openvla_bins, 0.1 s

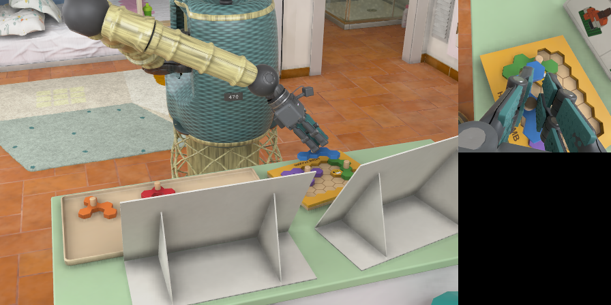R 244 -32 1637, 67 70 25, -15 46 -87, 15. Camera 853, -2 -88 -47

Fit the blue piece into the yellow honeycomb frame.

129 132 130 128 123 124 33
